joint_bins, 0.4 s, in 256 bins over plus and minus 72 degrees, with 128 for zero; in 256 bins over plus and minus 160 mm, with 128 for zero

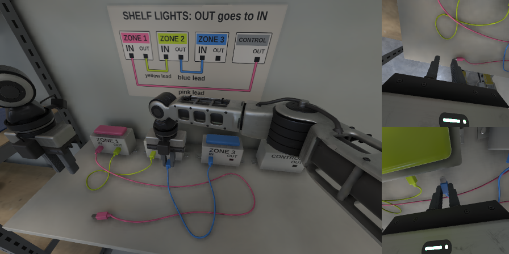R joints 84 1 -92 66 87 -85 75, 481 50 51, -2 3 -100, -18 -98 -2, 15. L joints 114 65 -111 113 99 -87 35, 397 291 144, 0 0 -100, -19 -98 0, 28. Torso joints 363. Base. Head -3 36. Camera 128 -4 452, 81 -4 -59, -5 -100 0

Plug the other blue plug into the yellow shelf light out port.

127 126 128 124 128 128 126 0 128 128 128 128 128 128 128 65 128 128 128 128 128 128
